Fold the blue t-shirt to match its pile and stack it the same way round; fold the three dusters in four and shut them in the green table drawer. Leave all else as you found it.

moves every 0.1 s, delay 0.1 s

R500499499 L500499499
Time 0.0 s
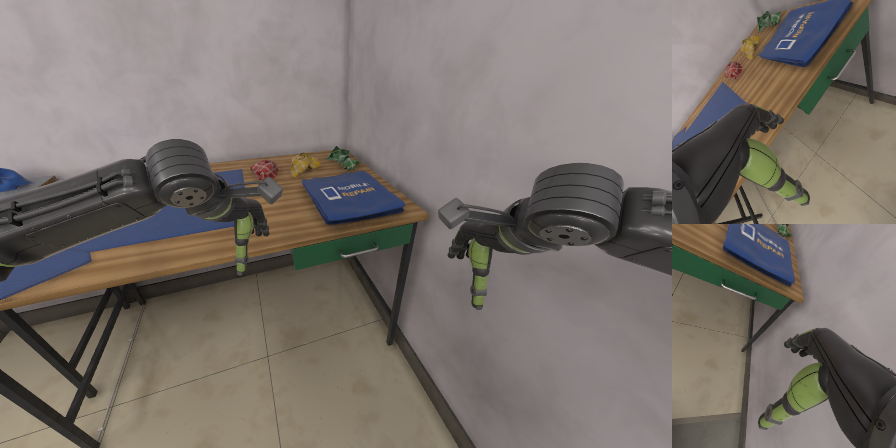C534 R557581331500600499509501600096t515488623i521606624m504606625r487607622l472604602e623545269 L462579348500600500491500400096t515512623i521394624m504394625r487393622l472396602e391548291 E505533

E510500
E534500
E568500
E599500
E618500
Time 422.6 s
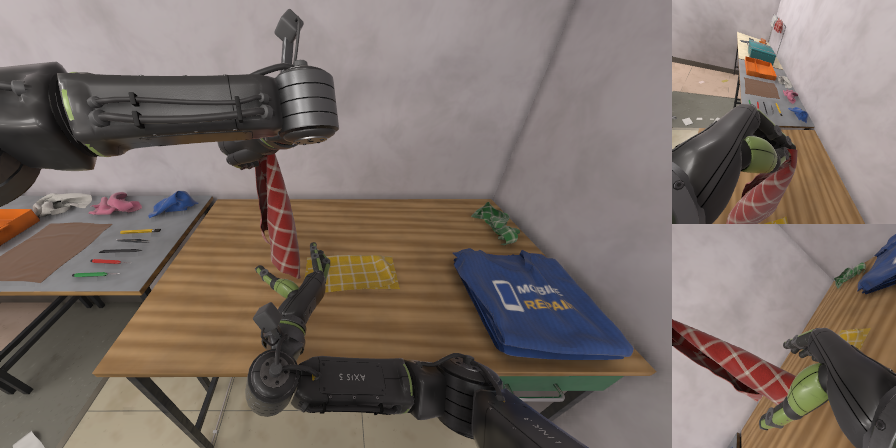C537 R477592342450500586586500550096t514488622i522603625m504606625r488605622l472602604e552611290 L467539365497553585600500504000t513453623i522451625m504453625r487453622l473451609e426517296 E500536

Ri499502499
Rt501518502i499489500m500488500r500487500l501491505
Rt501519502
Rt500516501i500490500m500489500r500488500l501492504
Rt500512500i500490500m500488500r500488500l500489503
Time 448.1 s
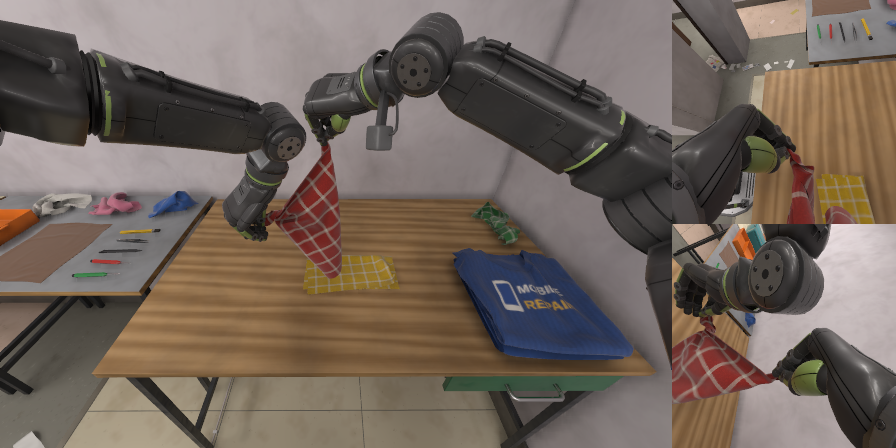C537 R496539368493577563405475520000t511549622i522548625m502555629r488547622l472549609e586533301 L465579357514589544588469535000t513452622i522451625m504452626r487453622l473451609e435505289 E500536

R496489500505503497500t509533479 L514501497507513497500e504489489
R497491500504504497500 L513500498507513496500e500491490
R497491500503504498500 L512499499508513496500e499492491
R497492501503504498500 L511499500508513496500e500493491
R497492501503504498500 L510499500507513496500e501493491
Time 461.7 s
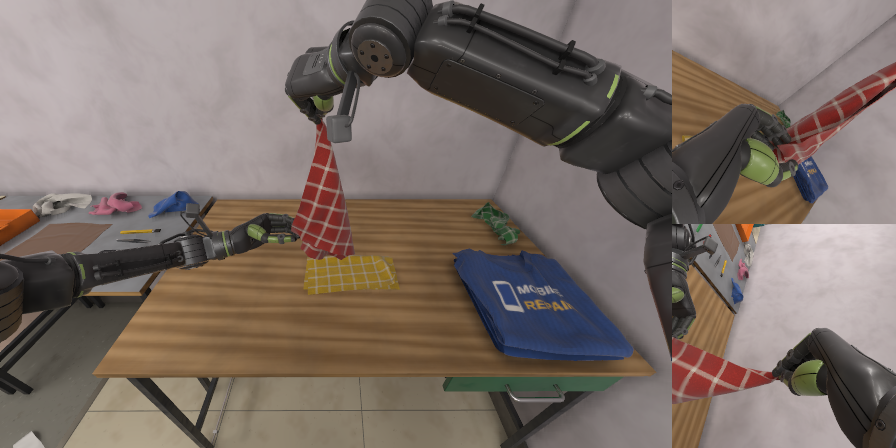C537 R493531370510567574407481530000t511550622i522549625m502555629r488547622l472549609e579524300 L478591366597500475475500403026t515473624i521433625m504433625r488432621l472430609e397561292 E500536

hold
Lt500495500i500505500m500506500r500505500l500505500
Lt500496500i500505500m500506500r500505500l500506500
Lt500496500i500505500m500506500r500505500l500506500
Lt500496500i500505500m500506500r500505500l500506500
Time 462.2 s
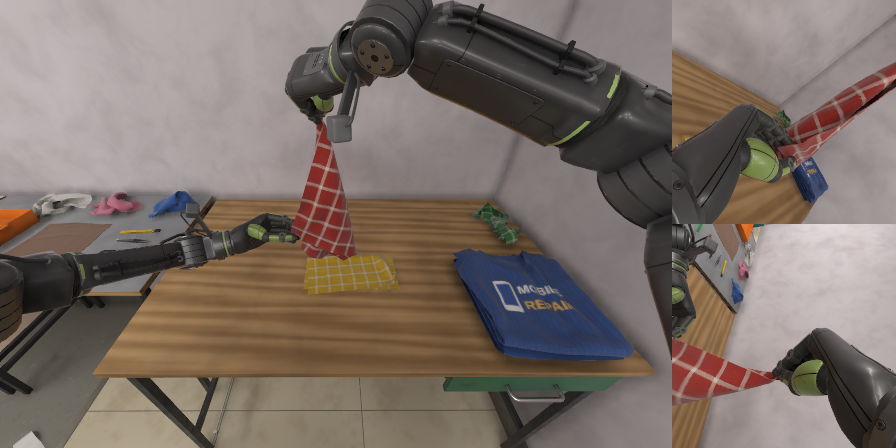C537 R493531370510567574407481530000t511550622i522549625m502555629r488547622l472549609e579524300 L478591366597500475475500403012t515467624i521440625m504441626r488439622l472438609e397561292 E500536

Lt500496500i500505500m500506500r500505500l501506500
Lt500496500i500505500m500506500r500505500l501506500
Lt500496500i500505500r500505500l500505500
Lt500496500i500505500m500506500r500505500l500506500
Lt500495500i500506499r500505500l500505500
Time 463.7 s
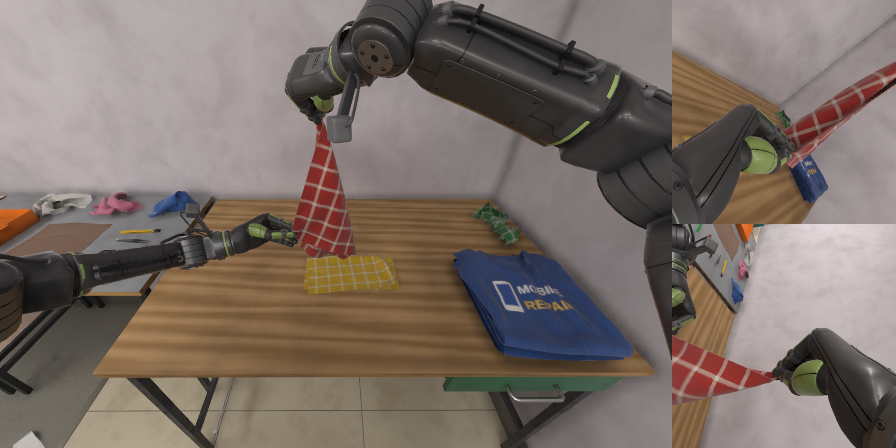C537 R493531370510567574407481530000t511550622i522549625m502555629r488547622l472549609e579524300 L478591366597500475475500403000t513456624i522451625m503451626r488453622l472451609e397561292 E500536

hold
hold
hold
hold
hold
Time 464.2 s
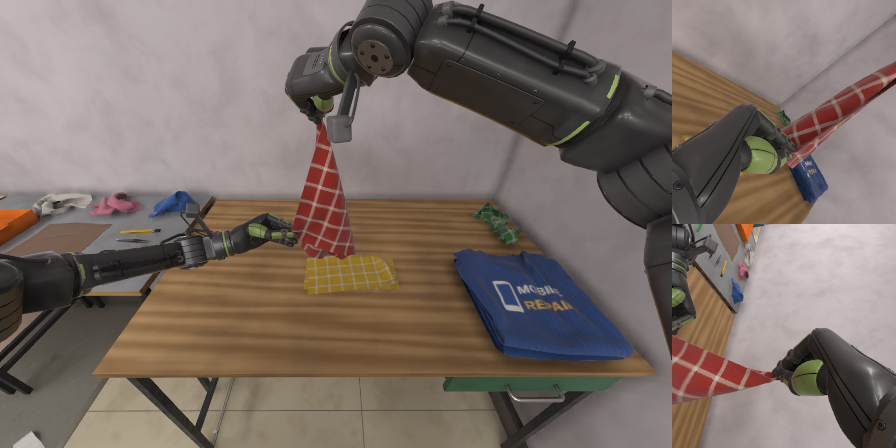C537 R493531370510567574407481530000t511550622i522549625m502555629r488547622l472549609e579524300 L478591366597500475475500403000t513456624i522451625m503451626r488453622l472451609e397561292 E500536

hold
hold
hold
hold
hold
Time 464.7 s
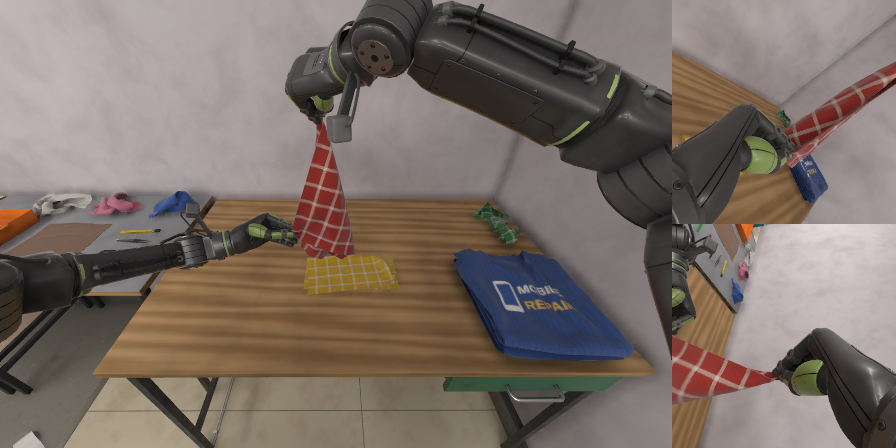C537 R493531370510567574407481530000t511550622i522549625m502555629r488547622l472549609e579524300 L478591366597500475475500403000t513456624i522451625m503451626r488453622l472451609e397561292 E500536

hold
hold
R503499498499502501500 L500497498502500502500
R506498497497504502500 L499494497505499504500
R509498496496506503500 L498492496508497507500
R511498495495507504500 L498490495510496508500
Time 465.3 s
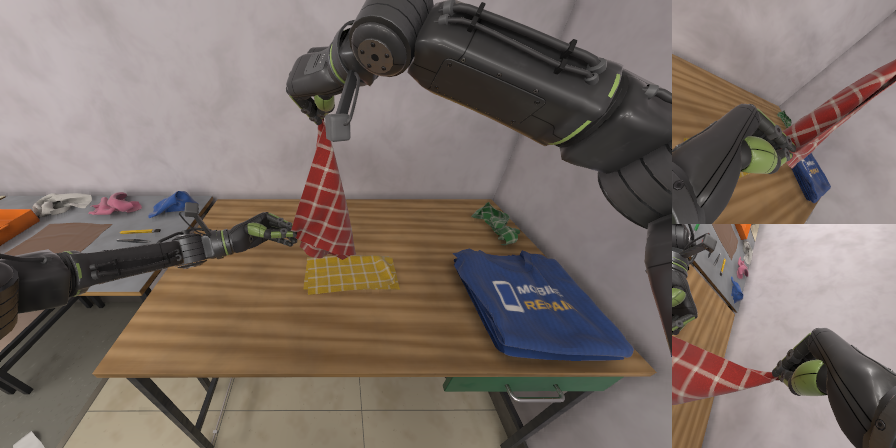C537 R494531370511569572408480533000t511550622i522549625m502555629r488547622l472549609e579524300 L478591366597504476475503403000t513456624i522451625m503451626r488453622l472451609e396560291 E500536

R512499494494508504500 L498489494511496509500i496523488
R512499494493509504500 L499489493511496509500
R513499494493509504500 L499489494511496509500
R514499494494508504500 L499490494511496509500
R514500493494508504500 L500490493512496510500
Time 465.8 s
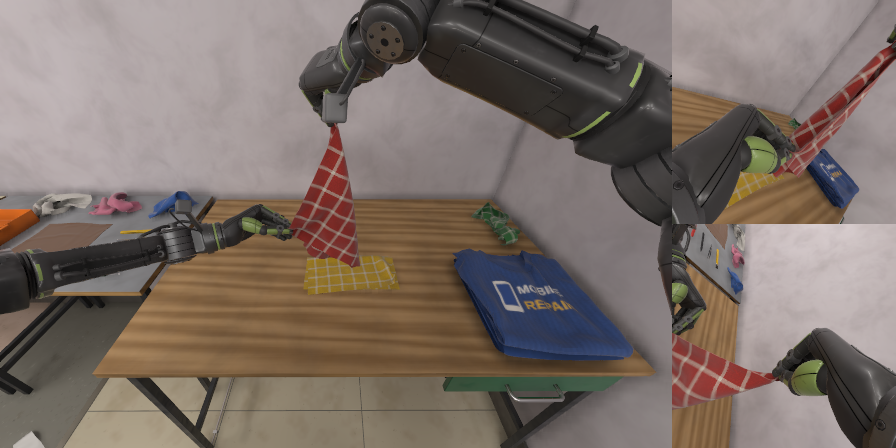C537 R500531368516577561415478549000t511549622i522549625m502555629r488547622l472549609e581522299 L476587364596523486481518403000t513455623i522450625m503451626r488453622l472451609e390556286 E500536

R515500493493508504500 L501490492511496510500
R515500493494508504500e505496495 L501490492510495509500
R515500493494509505500 L501491492509495510500
R516502492494509505500 L501491492508494511500
R517503493494508506500 L502489492507493511500
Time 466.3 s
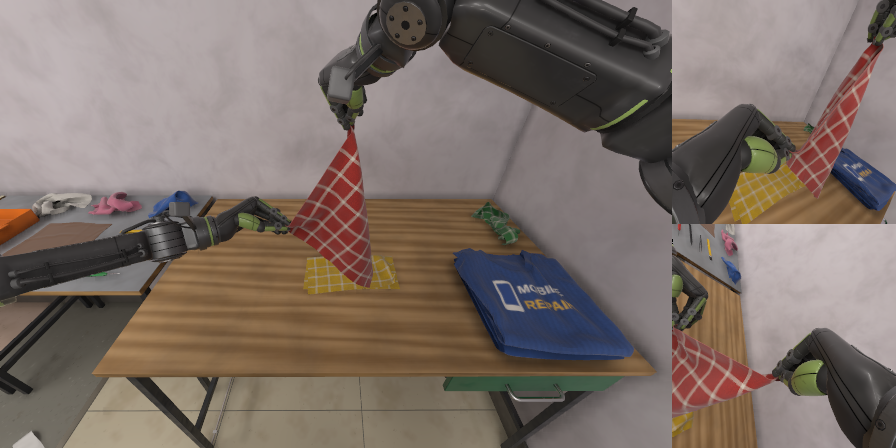C537 R508531364518585549426479564000t511549622i522549625m502555629r488547622l472549609e584520296 L476583361591541500485533407000t513455623i522450625m503451626r488453622l472451609e385553279 E500536

R519505493494508506500 L503490490506493511500
R519507492494508506500 L504489490505493512500
R519508491495509506500 L504490490505492512500
R519509490495509506500 L504491489506492512500
R520510490494509505500 L504492489506492511500
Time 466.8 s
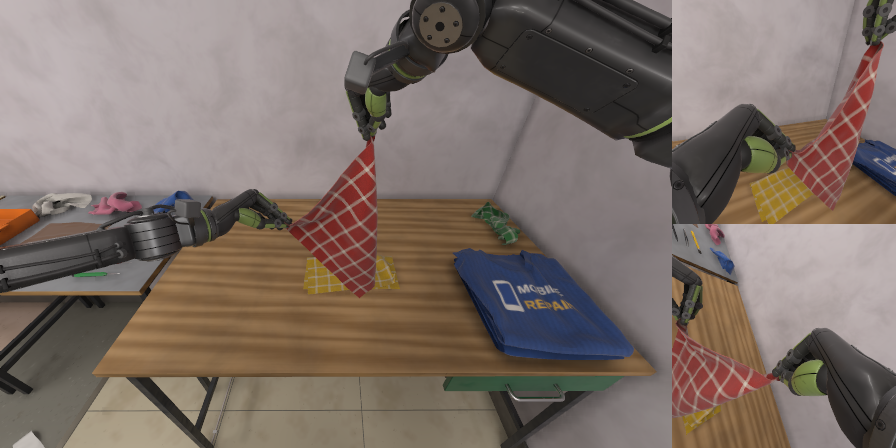C537 R517535360515592537439479576000t511549622i522549625m502555629r488547622l472549609e591523294 L476578357579559517489541409000t513455623i522450626m503451626r488453622l472451609e381549274 E500536

R519511490494508505500 L504491489505493511500
R519512490495508506500 L504493489505493512500
R519513490495508506500 L505494489505492512500
R518514489494509506500e516506492 L505494488503492512500
R517515488495509506500e517506491 L505495488501493512500
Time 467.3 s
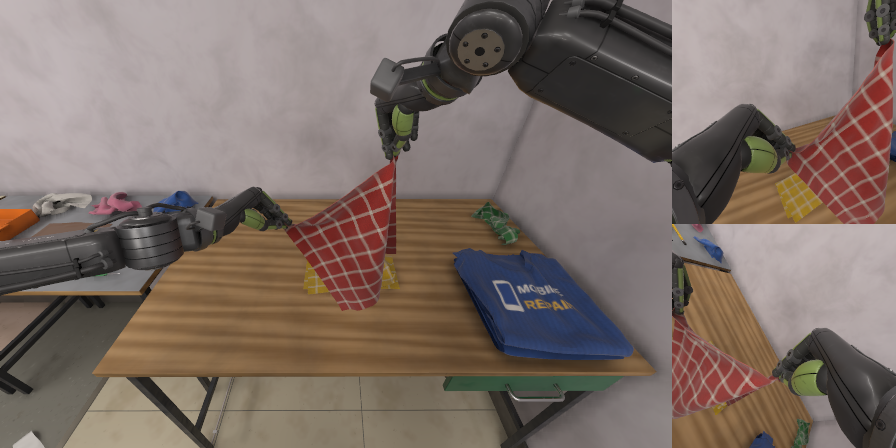C537 R526542355510596526454481587000t511549622i522549625m502555629r488547622l472549609e599527291 L477576352561571534493548413000t513455623i522450626m503451626r488453622l472451609e381545273 E500536

R518517486496508507500 L507495488498493512500
R519522486495508507500 L508496488496492512500
R519525485495509507500 L509496487496492512500
R519527484495509506500 L509497486496492512500
R517528484496508506500 L509497486495492512500
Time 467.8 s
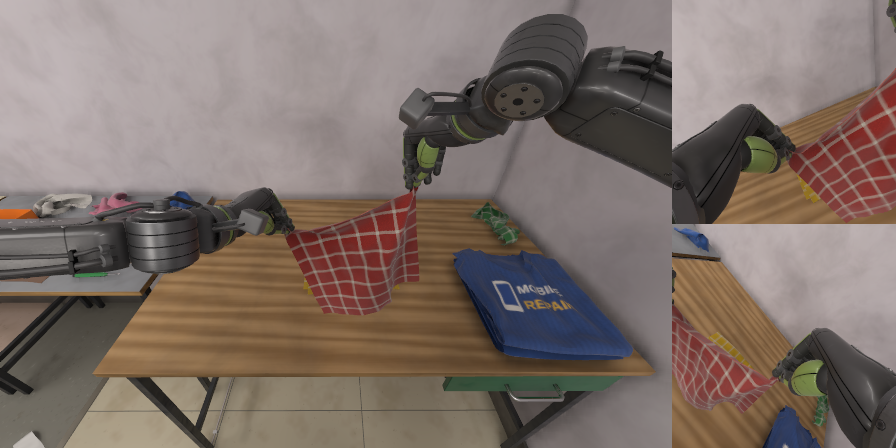C537 R535553348501599516471485594000t511549622i522549625m502555629r488547622l472549609e610533286 L479575346539584539495544410000t513454623i522450626m503452626r488453622l472451609e387534278 E500536

R515527483496508507500 L509497485495492512500
R512526483495508507500 L508497485496492512500e528472511
R510524483495508506500 L506498485495493512500e528473508
R507521483496507505500 L504498485493495510500
R503518482496506503500e508504491 L502499485490497507500
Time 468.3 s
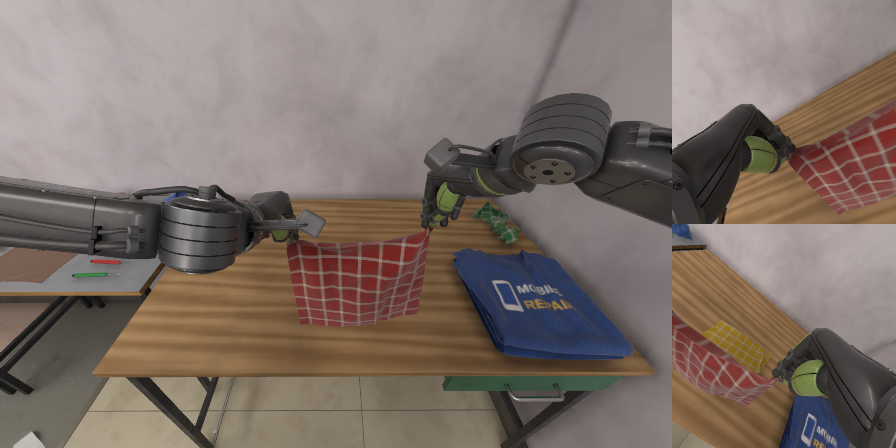C537 R543568339491599509487490599000t511549622i522548625m502555629r488547622l472549609e619541279 L482574339514593535499535406000t513454623i522450626m503451627r488453622l472451609e401520284 E500536

R501515482496505502500 L501502485487498505500
R501513483496504501500 L500504485486499504500
R501513482496503501500 L500505484486500504500
R500512482496503501500 L500507483486500503500
R500509485497503501500 L501506485488500502500
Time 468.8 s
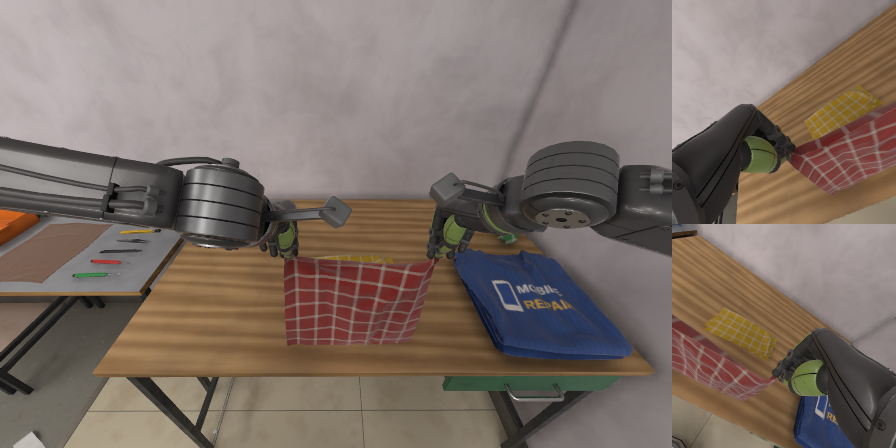C537 R544577330487599503496497600000t511549622i522548625m502555629r488547622l472549609e622544275 L483576330503599513500513401000t513454623i522450626m503451627r488453622l472451609e406515285 E500536

R500506489498502501500 L500505489491500502500
R500502494
R499500497 L499500498
hold
hold
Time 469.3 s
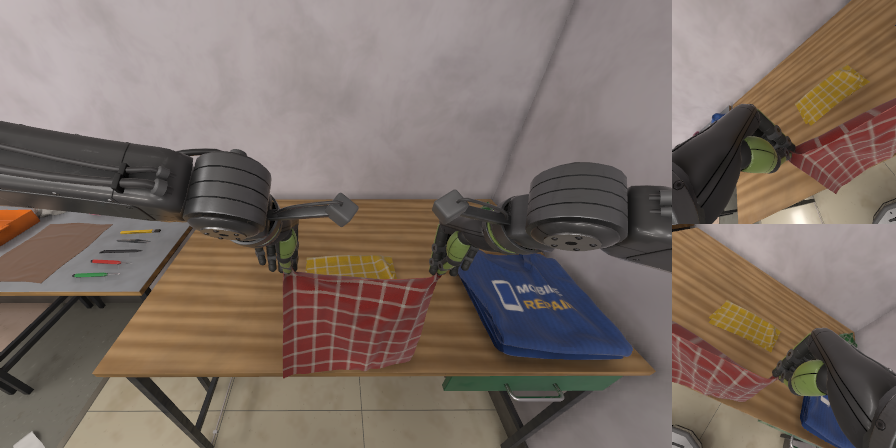C537 R544580325486599500499500600000t511549622i522548625m502555629r488547622l472549609e623545273 L483579325500600500500500400000t513454623i522450626m503451627r488453622l472451609e407515286 E500536

hold
hold
R499498499 L498499499
hold
L498499499
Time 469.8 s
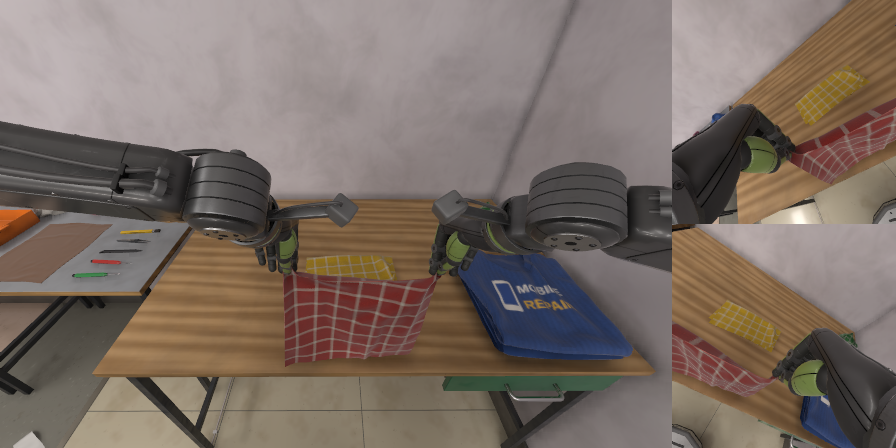C537 R544580325486599500499500600000t511549622i522548625m502555629r488547622l472549609e623545273 L483579325500600500500500400000t513454623i522450626m503451627r488453622l472451609e407515286 E500536

hold
hold
hold
R499499499
hold
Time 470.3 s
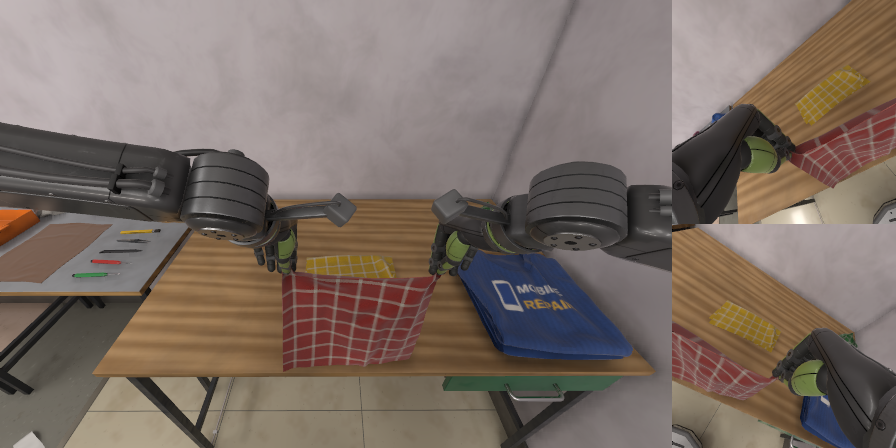C537 R544580325486599500499500600000t511549622i522548625m502555629r488547622l472549609e623545273 L482579325500600500500500400000t513454623i522450626m503451627r488453622l472451609e407515286 E500536

hold
hold
hold
hold
hold
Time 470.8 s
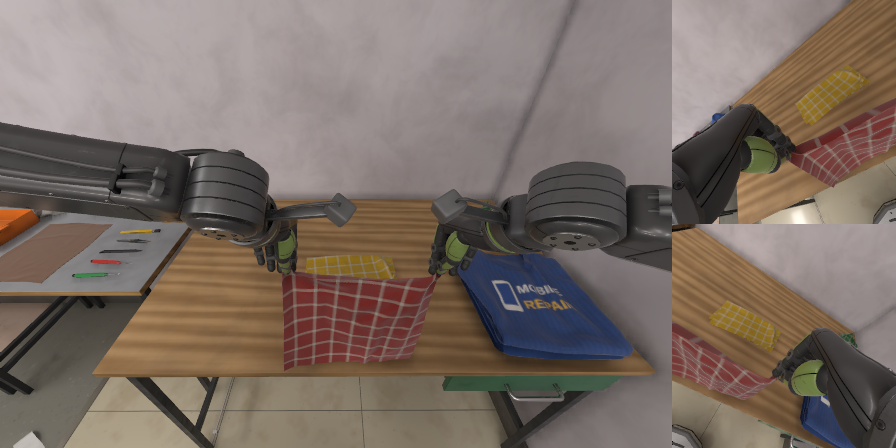C537 R544580325486599500499500600000t511549622i522548625m502555629r488547622l472549609e623545273 L482579325500600500500500400000t513454623i522450626m503451627r488453622l472451609e407515286 E500536

hold
hold
hold
hold
hold
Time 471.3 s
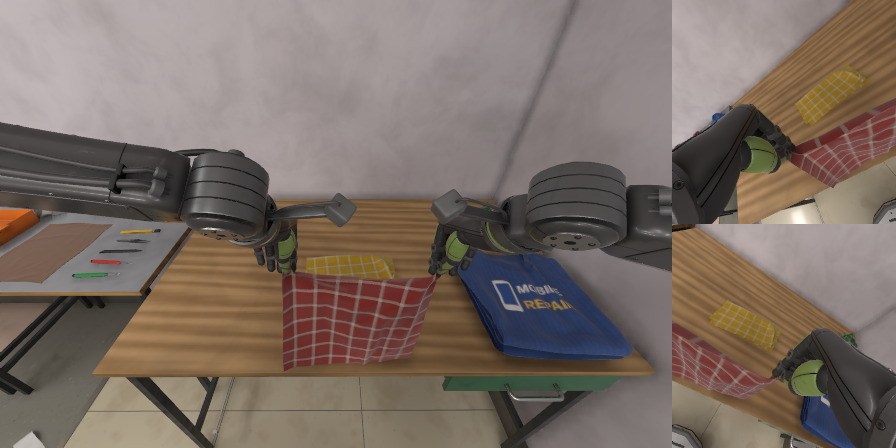C537 R544580325486599500499500600000t511549622i522548625m502555629r488547622l472549609e623545273 L482579325500600500500500400000t513454623i522450626m503451627r488453622l472451609e407515286 E500536

hold
hold
hold
R500499503 L499501504
R500500507 L498503509
R500502511 L498507514e504504505
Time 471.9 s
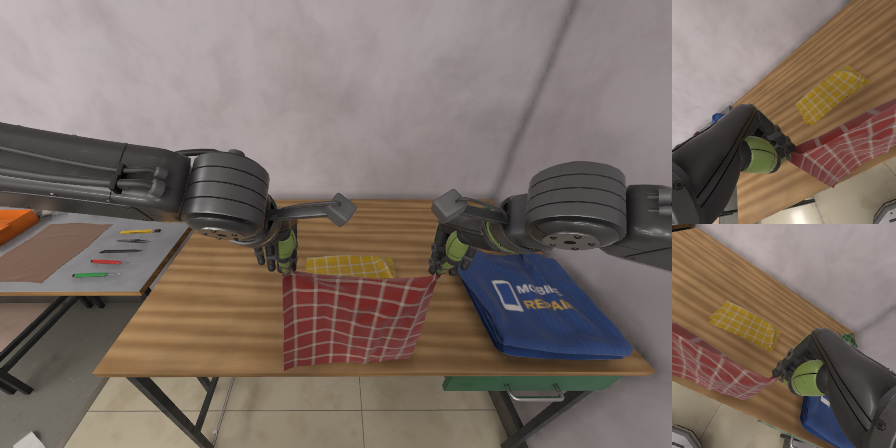C537 R544580326486599500499500600000t511549622i522548625m502555629r488547622l472549609e623545274 L482579326500600500500500400000t513454623i522450626m503451627r488453622l472451609e407516286 E500536

R500504515 L498509517e504504506
R500509516 L499512517
R499513515 L499514515
R499515514 L499516513
R499516514 L499516514
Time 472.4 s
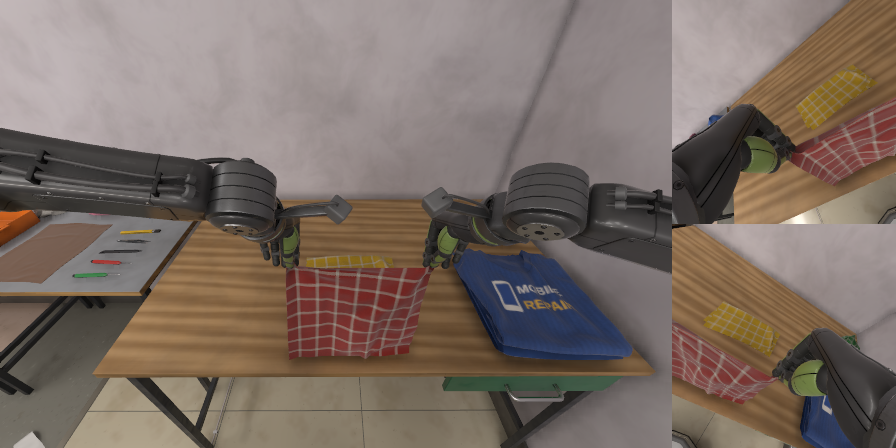C537 R544585334486599500499500600000t511549622i522548625m502555629r488547622l472549609e621547276 L482585335500600500500500400000t513454623i522450626m503451627r488453622l472451609e408519289 E500536

R500516514 L499516514
R500515515 L499515515500499500500
R500514516 L499513516
R499512517 L499513517
R499512517e494504508 L499513517
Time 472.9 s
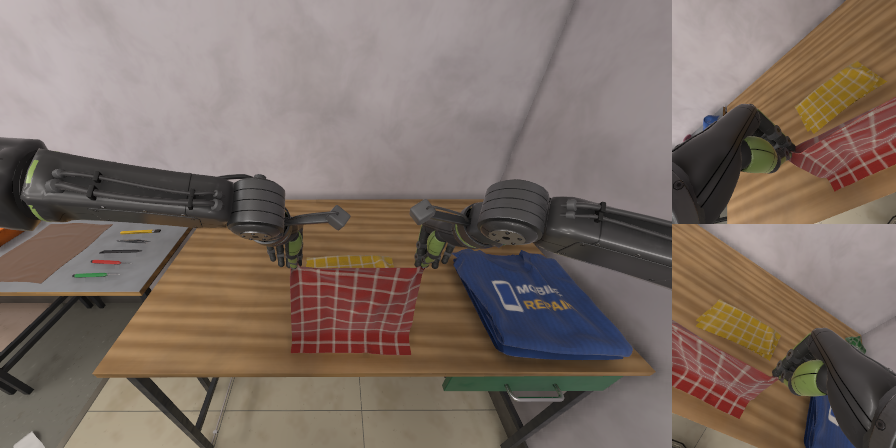C537 R544594342486599500499500600000t511549622i522548625m502555629r488547622l472549609e620551280 L482594343500600500501500400000t513454623i522450626m503451627r488453622l472451609e410525294 E500536

R499512517e494502508 L499513517e507507507
R500512517 L498513517
R500513516 L499512516
R500513516 L499513515
R500513516 L499514516
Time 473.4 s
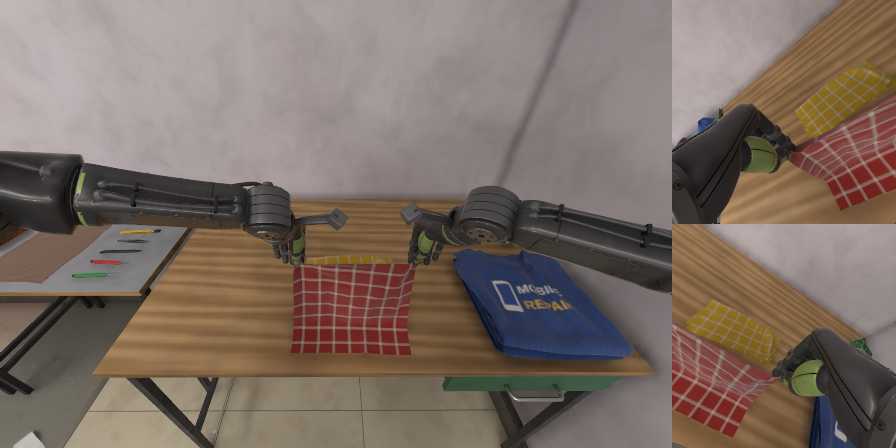C537 R544601352486599500499500600000t511549622i522548625m502555629r488547622l472549609e616554284 L482601353500600500501500400000t513454623i522450626m503451627r488453622l472451609e413530298 E500536

R500514515 L498515515
R499515515 L499515514
R499515514 L499515514
R500515514 L499516514
R500516513 L499516513
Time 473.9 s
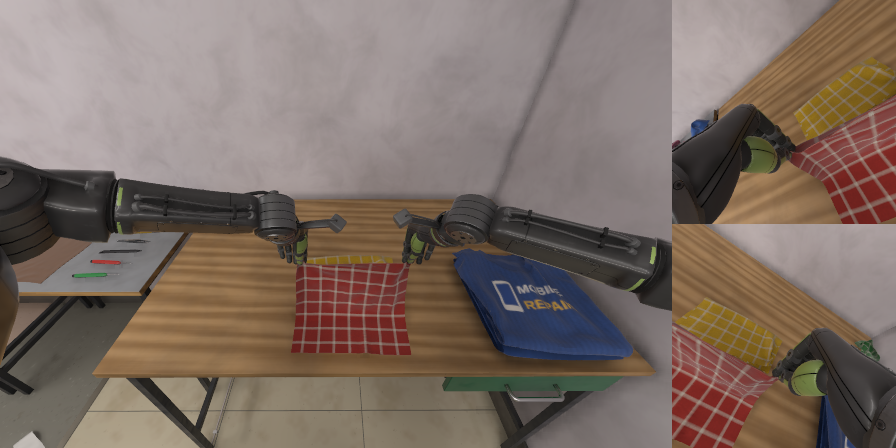C537 R544609361486599500499500600000t511549622i522548625m502555629r488547622l472549609e613558288 L482610361500600500501500400000t513454623i522450626m503451627r488453622l472451609e417536301 E500536

R500516513 L499517513500500501500e510509506
R500517513 L499517513
R500516512e491504508 L499516512
R500513509e492503507 L498513509
R499508506 L498510506
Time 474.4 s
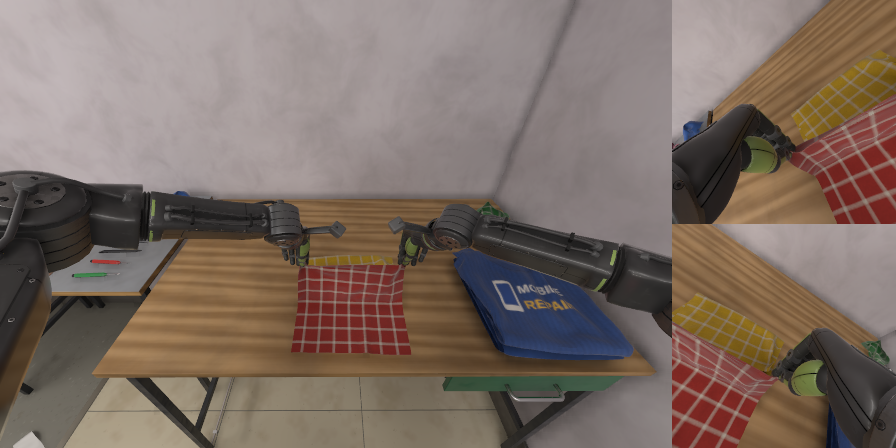C537 R544619368486599500499500600000t511549622i522548625m502555629r488547622l472549609e609561291 L482619369500600499501499400000t513454623i522450626m503451627r488453622l472451609e421542304 E500536

R499504502
hold
R500499499 L500499499
L499499499
hold
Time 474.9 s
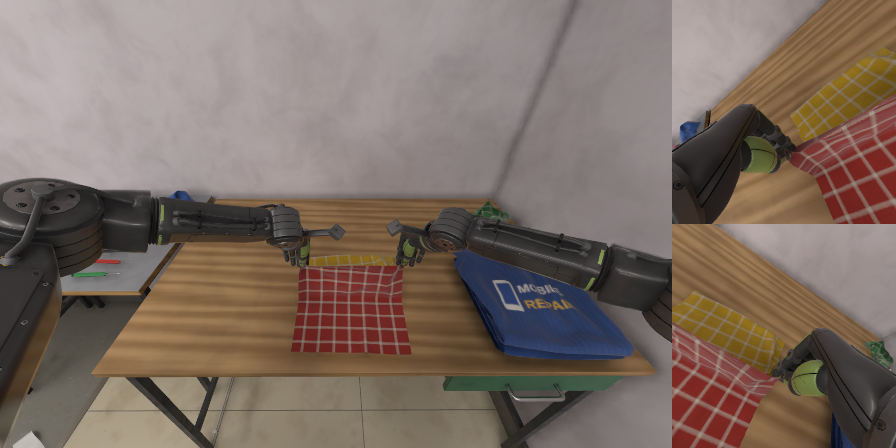C537 R544621370486599500499500600000t511549622i522548625m502555629r488547622l472549609e608562292 L482621371500600500501500400000t513454623i522450626m503451627r488453622l472451609e422543305 E500536

hold
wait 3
R499500494 L499500495501500500500
R499502489501501500500 L499501490502500500500
R498504482503501500500 L498503484502500500500
R498506478503500500500 L497504480503500500500
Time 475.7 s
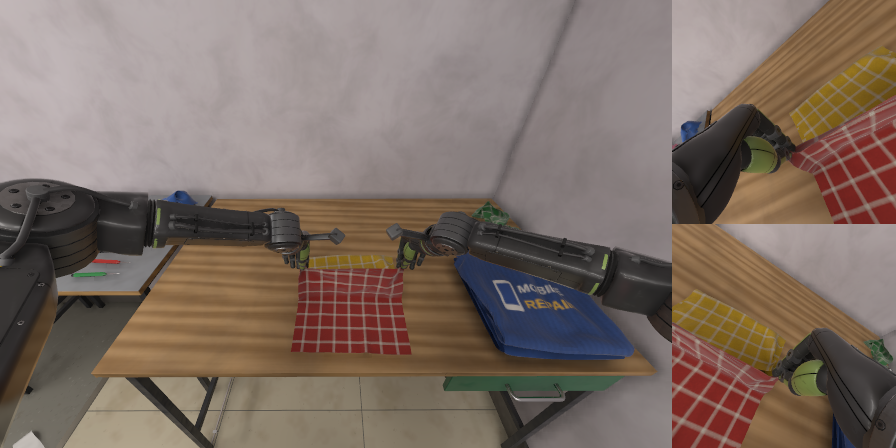C537 R544622367486599501500499600000t511549622i522548625m502555629r488547622l472549609e609562291 L482622368500600501501501400000t513454623i522450626m503451627r488453622l472451609e421543305 E500536

R497508477503500500500 L497506478503500500500e491500497
R498509477503500500500 L498508478503500500500e494500498
R498510477503500500500 L498509479503500500500
R498512478503500500500 L498510479503500500500
R498511478503500500500 L498511479503500500500
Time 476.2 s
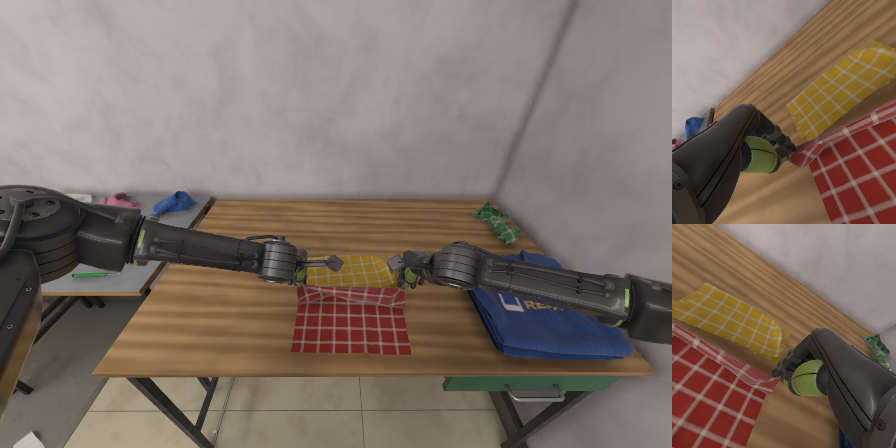C537 R543628356486599507500493600000t511549622i522548625m502555629r488547622l472549609e614566286 L481627358500600507501507400000t513455623i522450626m503452626r488453622l472451609e417545303 E500536

R498511478502500500500 L498512479
R498512479502500500500 L499513479502500500500
R498513480503500500500 L499513480503500500500
R498513480503500500500 L499513481503500500500e500510501
R499513481503500499500 L499512482503500500500e500509501
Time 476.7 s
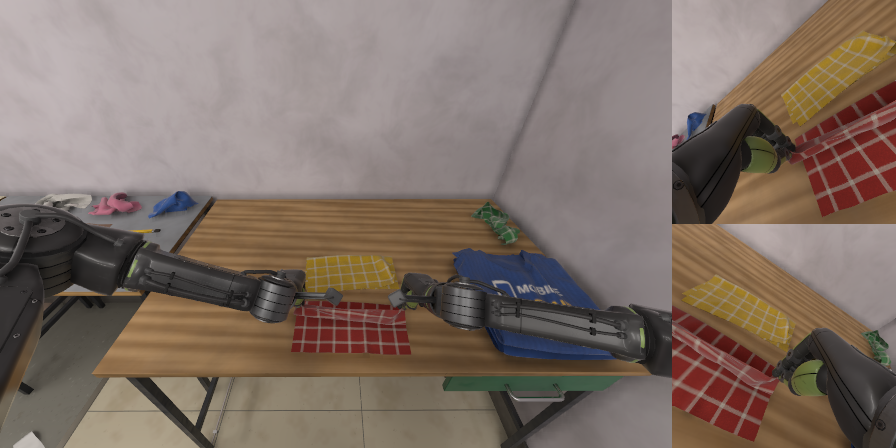C537 R542635345485598512500487599000t511549622i522548625m502555629r488547622l472549609e617572281 L480634347500599512501512401000t513455623i522450626m503451626r488453622l472451609e414550303 E500536

R499513482503500499500 L499513481503501500500e501511501
R499513482503500500500 L499513481503500500500
R499513483503500500500 L499513483503500500500
R499513484503500500500e501507496 L499513485503500500500e498520499
R499512488503500500500e501508496 L499512488503500500500e497522498
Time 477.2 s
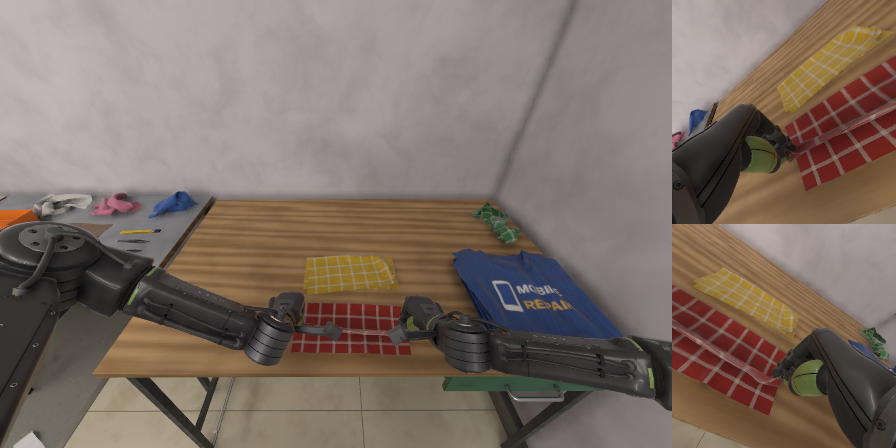C537 R542643336486597518500482598000t511549622i522548625m502555629r488547622l472549609e619578277 L480641339500598518500518402000t513455623i522450626m503452626r488453622l472451609e414557304 E500536

R500511491503500500500e500509495 L499511490503500501500e498520498
R500511493503500500500 L499511493503500501500
R500511495503500500500 L499511495503500500500
R499511496502500500500 L499510496503500500500
R499509497502500500500 L499509496e498515497
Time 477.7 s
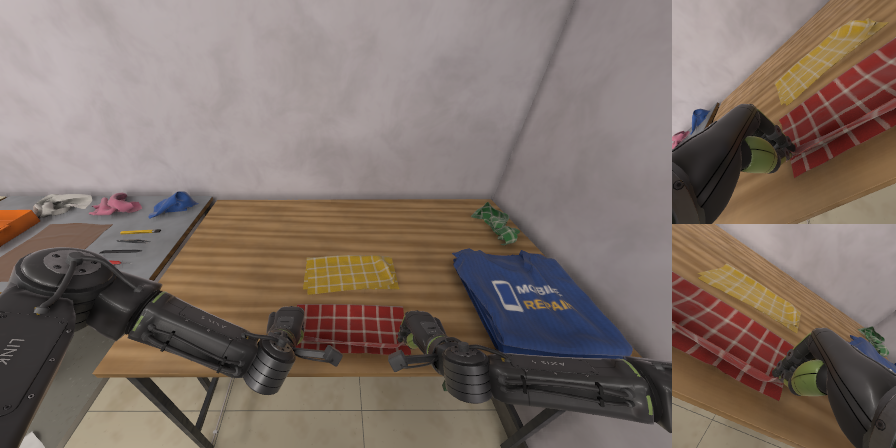C537 R542649332486596523500477597000t511549622i522548625m502555629r488547622l472549609e619582275 L480648335500597523500523403000t513455623i522450626m503452626r488453622l472451609e413567303 E500536

R500506498502500500500 L499507497502500500500e496515496
R500504498502500500500 L499505498e496512496
R500501499
hold
hold
